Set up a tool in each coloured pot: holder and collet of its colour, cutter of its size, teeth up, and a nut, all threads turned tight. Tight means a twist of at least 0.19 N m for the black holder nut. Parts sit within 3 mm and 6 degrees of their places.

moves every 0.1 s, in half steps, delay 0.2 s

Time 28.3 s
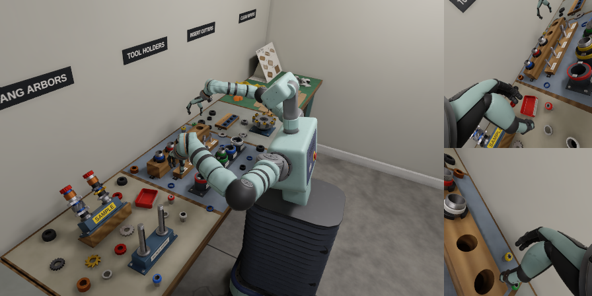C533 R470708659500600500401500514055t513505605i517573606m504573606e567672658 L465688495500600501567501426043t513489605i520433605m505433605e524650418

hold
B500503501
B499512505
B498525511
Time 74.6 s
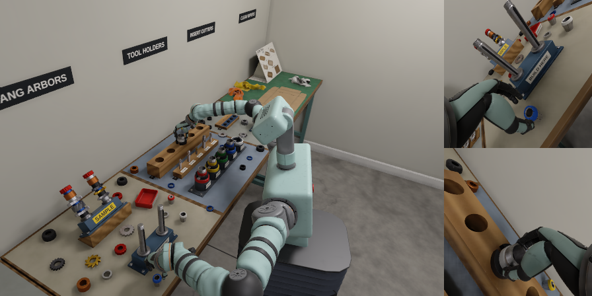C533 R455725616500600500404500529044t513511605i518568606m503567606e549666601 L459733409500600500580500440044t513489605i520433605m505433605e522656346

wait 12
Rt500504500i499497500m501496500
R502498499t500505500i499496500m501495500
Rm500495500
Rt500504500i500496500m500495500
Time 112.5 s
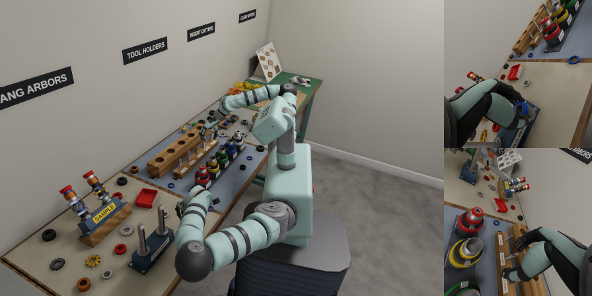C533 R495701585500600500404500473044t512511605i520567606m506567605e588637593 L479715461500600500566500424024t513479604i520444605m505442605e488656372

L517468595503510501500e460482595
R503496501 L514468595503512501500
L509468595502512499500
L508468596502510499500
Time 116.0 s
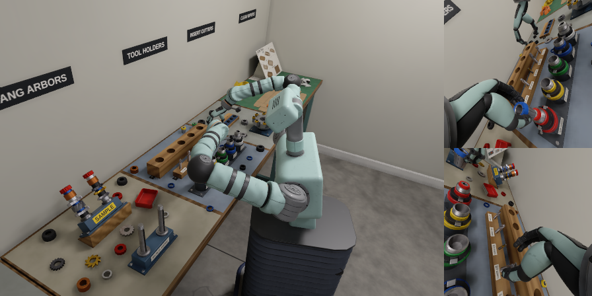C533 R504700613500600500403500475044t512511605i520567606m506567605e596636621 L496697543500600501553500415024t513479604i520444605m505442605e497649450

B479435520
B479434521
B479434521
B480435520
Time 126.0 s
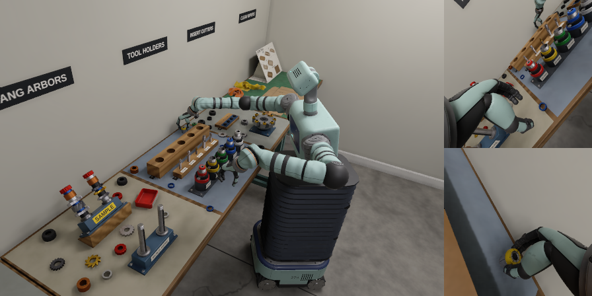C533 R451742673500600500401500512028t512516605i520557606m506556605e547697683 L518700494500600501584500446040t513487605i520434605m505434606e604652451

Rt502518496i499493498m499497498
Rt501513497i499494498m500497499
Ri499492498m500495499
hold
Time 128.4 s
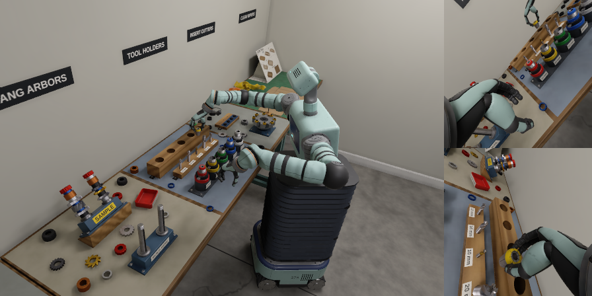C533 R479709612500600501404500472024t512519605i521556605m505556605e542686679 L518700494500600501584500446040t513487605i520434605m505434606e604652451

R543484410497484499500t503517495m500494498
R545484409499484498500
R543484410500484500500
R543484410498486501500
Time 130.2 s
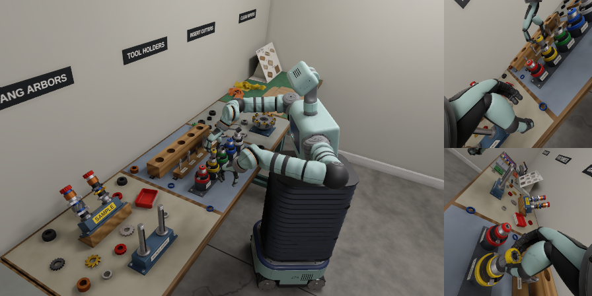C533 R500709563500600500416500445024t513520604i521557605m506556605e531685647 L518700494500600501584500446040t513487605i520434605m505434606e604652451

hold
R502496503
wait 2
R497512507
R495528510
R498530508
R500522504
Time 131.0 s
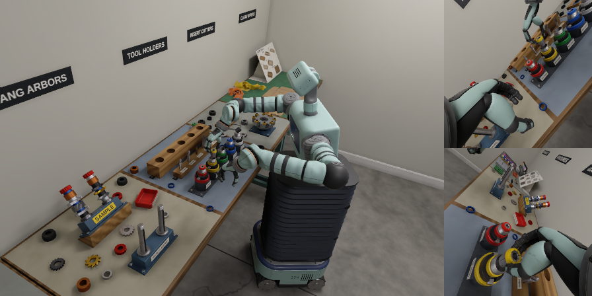C533 R500711564500600500416500445024t513520604i521557605m506556605e532688649 L518700494500600501584501446040t513487605i520434605m505434606e604652451

R503518501
R503514501
hold
R502500503
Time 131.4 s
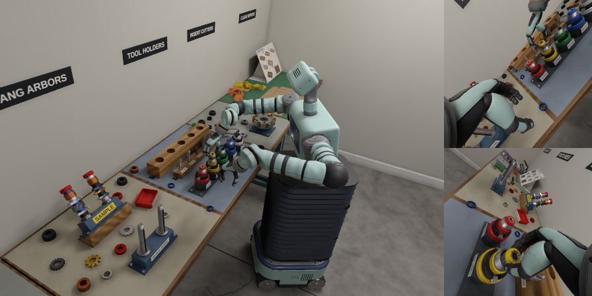C533 R499717565500600500416500445024t513520604i521557605m506556605e532691649 L518700494500600501584500446040t513487605i520434605m505434606e604652451

hold
hold
R503496501
hold
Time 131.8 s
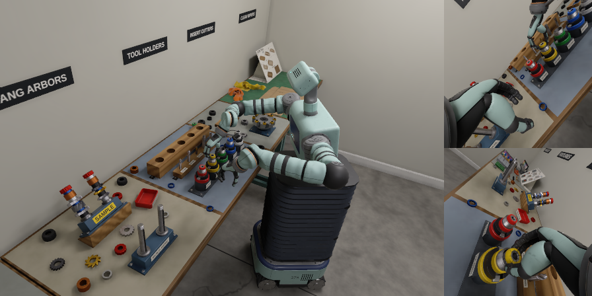C533 R499718565500600500416500445024t513520604i521557605m506556605e532691649 L518700494500600501584500446040t513487605i520434605m505434606e604652451

hold
R502492503t501513497i498492498m500495498
R502486503t500504499i499497499m500498499
R502474503t500499500i500501500m500501500
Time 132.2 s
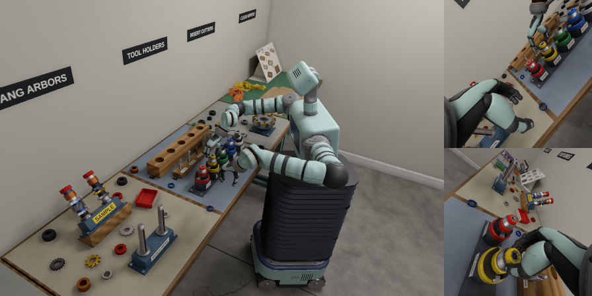C533 R499717565500600500416500445025t513520604i521557605m506556605e532691649 L518700494500600501584500446040t513487605i520434605m505434606e604652451

R501464506500502500500t500499500i501501500m500501500
R497462525500504500500t500499500i500502500m500502500
R490464548500506500500t500498500i500504500m500504500
R484480573500510500500t500492500i500509500m500509500
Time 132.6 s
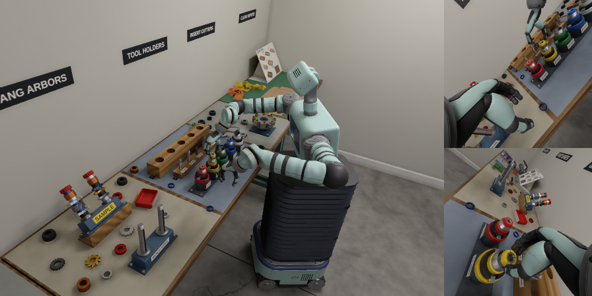C533 R499711567500600500416500446027t513518604i521558606m506558605e532687651 L518700494500600501584501446040t513487605i520434605m505434606e604652451

R478496594500512500500t500493500i500508500m500509500
R478504601500512500500t500495500
R478506601500510500500
R477506599500510500500e531514565
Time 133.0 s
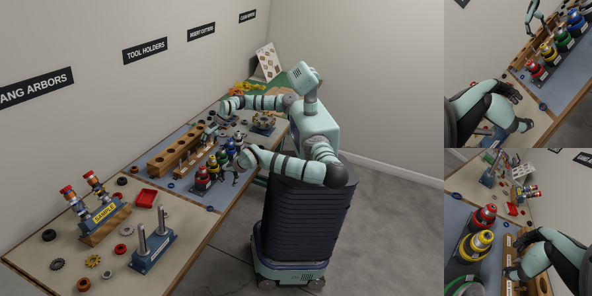C533 R495709583500600500412499453042t512512604i521566606m506566605e534686661 L518700494500600501584501446040t513487605i520434605m505434606e604652451

R477508599502512499500
R477508599502512499500
R477506599500512500500
R478506601500512500500
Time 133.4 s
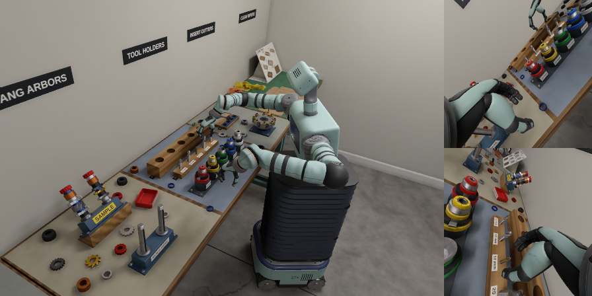C533 R488712607500600500408500461044t512511604i521567606m506568605e543688680 L518700494500600501584501446040t513487605i520434605m505434606e604652451

R477508599500512500500
R477508599502512499500
R477508599503512501500
R477508599501512502500
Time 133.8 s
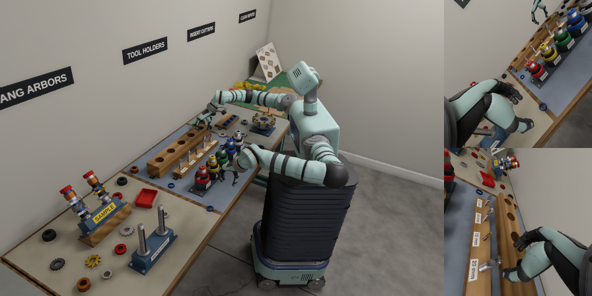C533 R483714629500600500405500470044t512511604i521567606m506568605e552688692 L518700494500600501584501446040t513487605i520434605m505434606e604652451

R477508599500510500500
R477506599500510500500
R478506598501512502500
R477508596501512502500
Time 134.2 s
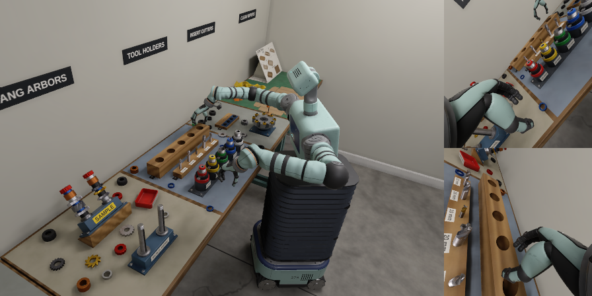C533 R478716649500600500403500476044t512511604i521567606m506568605e558687697 L518700494500600501584501446040t513487605i520434605m505434606e604652451

R477508596500512500500
R477514596502512499500
R478522594503512501500
R481538584501512502500
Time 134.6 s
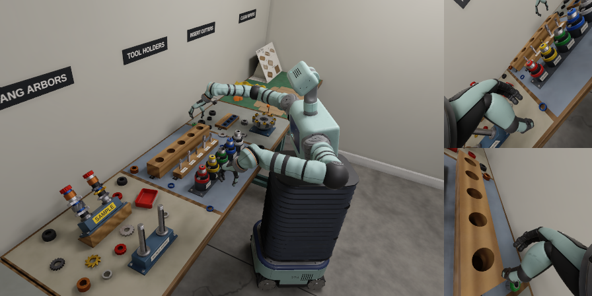C533 R471719673501600500401501486044t512511604i521567606m506568605e563686701 L518700494500600501584500446040t513487605i520434605m505434606e604652451

R485550571501512502500
R490550544501508502500
R497542518501506502500
R500522504
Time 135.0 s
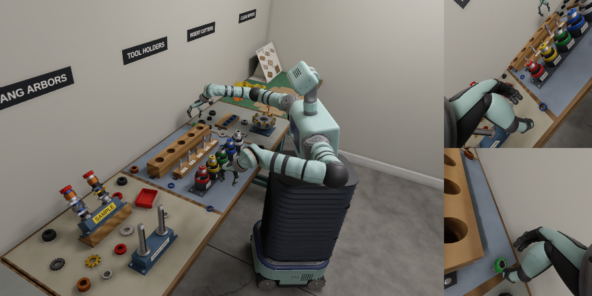C533 R468728688500600500400500494044t512511604i521567606m506568605e563689701 L518700494500600501584500446040t513487605i520434605m505434606e604652451

hold
R503496498502500499500
R503496498
hold
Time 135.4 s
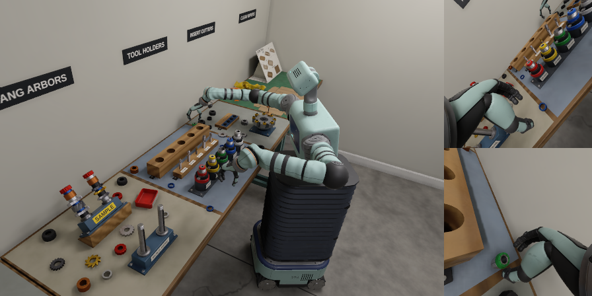C533 R467733689500600500400500496044t512511604i521567606m506568605e564692701 L518700494500600501584500446040t513487605i520434605m505434606e604652451

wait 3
R502496499
R502496496
hold
hold
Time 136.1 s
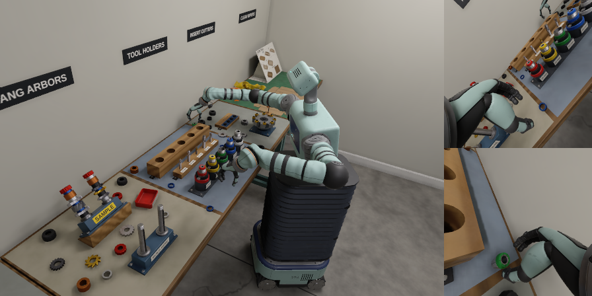C533 R467733688500600500400500496044t512511604i521567606m506568605e563692701 L518700494500600501584500446040t513487605i520434605m505434606e604652451

hold
R499518498
R498538497
R501542497
R502532499
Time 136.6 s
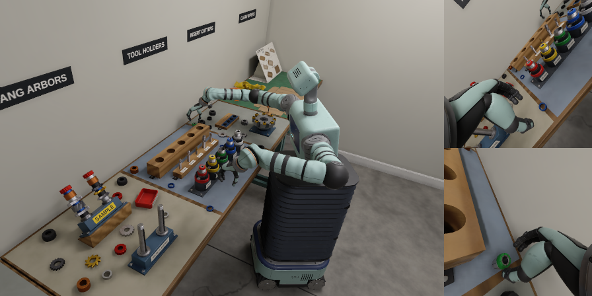C533 R467736688500600500400500496044t512511604i521567606m506568605e563694700 L518700494500600501584500446040t513487605i520434605m505434606e604652451

R502516499
hold
hold
hold
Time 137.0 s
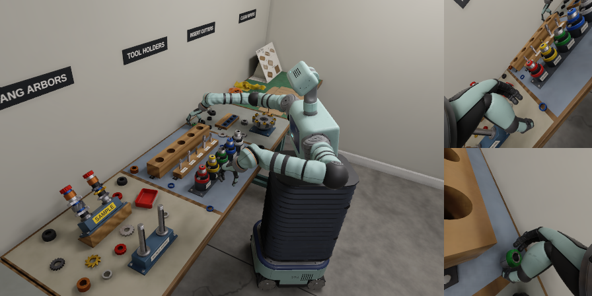C533 R467742688500600500400500496044t512511604i521567606m506568605e563697699 L518700494500600501584500446040t513487605i520434605m505434606e604652451

hold
Rt500506500i499495500m500495500
hold
Ri500495500
Rt500504500i500494500m500496500
Rt500504500i500494500m500496500
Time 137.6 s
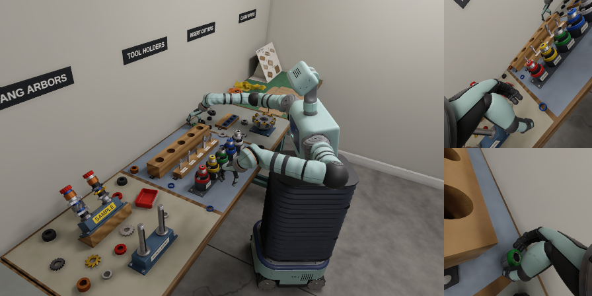C533 R467742688500600500400500496037t512514604i520564606m506564605e563697699 L518700494500600501584500446040t513487605i520434605m505434606e604652451

Rt500504500i500494500m500496500
Rt500504500i500494500m500496501
Rt500499500i500499500m500496501
Rt500501500i500498499m499500500
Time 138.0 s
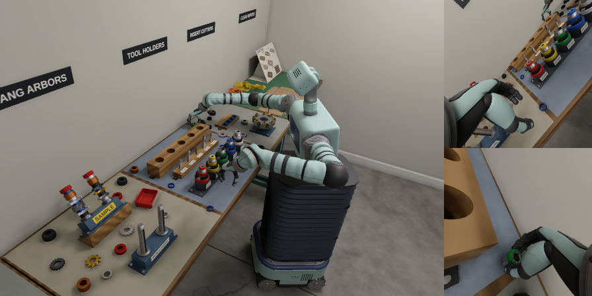C533 R467742688500600500400500496028t513518605i520558606m506559605e563697699 L518700494500600501584500446040t513487605i520434605m505434606e604652451

Rt501508499i499496499m500498499
Rt501515497i499493498m500496498
Rt502518495i499491498m500493497
hold
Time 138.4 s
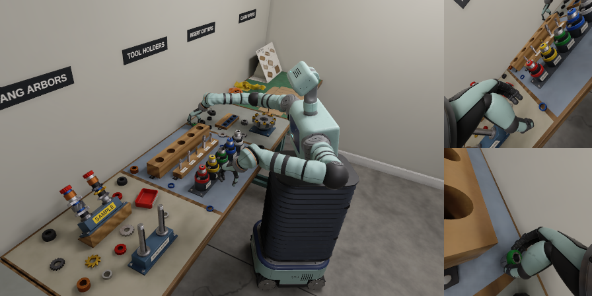C533 R467742688500600500400500496026t513519605i520556606m506558605e563697699 L518700494500600501584500446040t513487605i520434605m505434606e604652451

Rt502517495i499489497m499492497
R503490501
R503476501
R503452498500498500500
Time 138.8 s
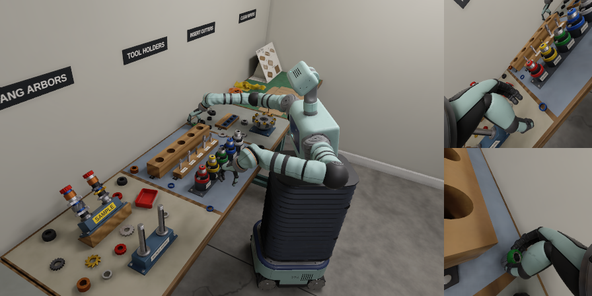C533 R467742688500600500400500496024t513520604i521556606m505558605e563696699 L518700494500600501584500446040t513487605i520434605m505434606e604652451

R505426492498494501500
R510410482500490500500
R517406466500490500500
R524412448500488500500
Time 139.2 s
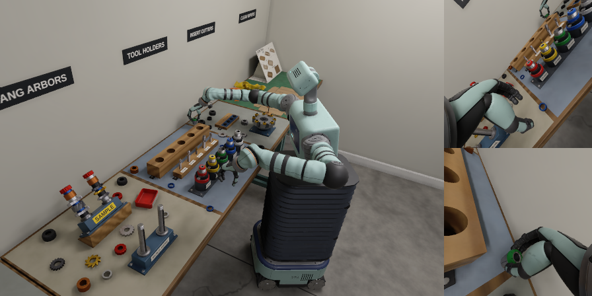C533 R468728686500600500400500491024t513520604i521556606m505558605e563690701 L518700495500600501584500446040t513487605i520434605m505434606e604652451

R532424433500488500500
R538440420500488500500
R541454411499486498500
R543466405497486499500
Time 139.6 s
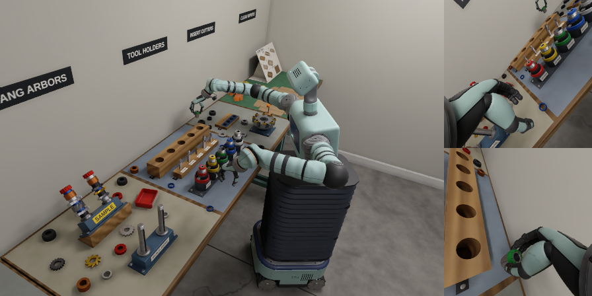C533 R474712672500600501402500483024t513520604i521556606m505558605e564683703 L518700494500600501584500446040t513487605i520434605m505434606e604652451

R542476404498488501500
R543484403499488498500
R545488402499488498500
R545490402499488498500
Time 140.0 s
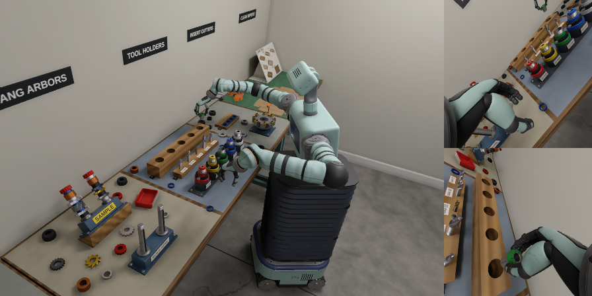C533 R483707651500600501404500473024t513520604i521556606m505558605e562681702 L518700494500600501584500446040t513487605i520434605m505434606e604652451

R545490402497486499500e466510472
R545490402498486501500e464512468
R544490404500488500500
R544490404499488498500
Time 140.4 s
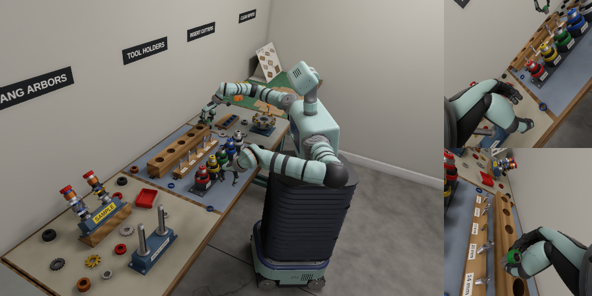C533 R492705629499600501407500464024t513520604i521556606m505558605e556682696 L518700494500600501584500446040t513487605i520434605m505434606e604652451

R545490402497486499500
R545488402497486499500
R544488404500488500500
R543494410500488500500
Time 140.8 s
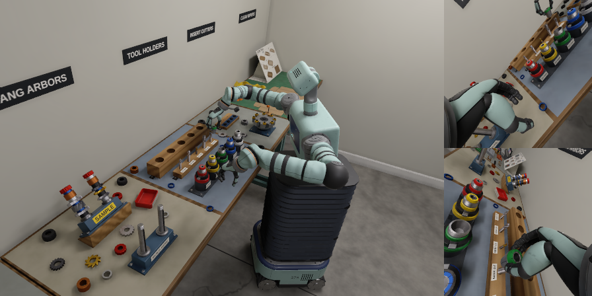C533 R501704610500600500410500456024t513520604i521556606m505558605e549681689 L518700494500600501584500446040t513487605i520434605m505434606e604652451

R542502413499488498500e462508434
R534512430499490498500
R521524459498492501500
R511522484
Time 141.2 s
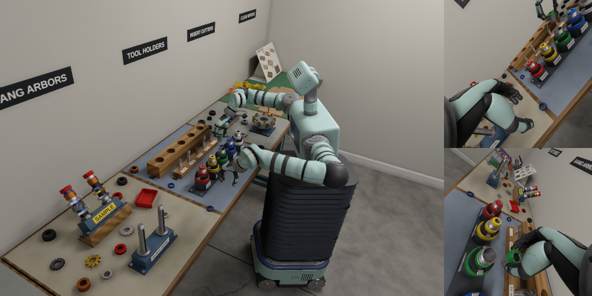C533 R510705589500600501415501448024t513520604i521556606m505558605e538681673 L518700494500600501584500446040t513487605i520434605m505434606e604652451

R505510497
hold
hold
hold
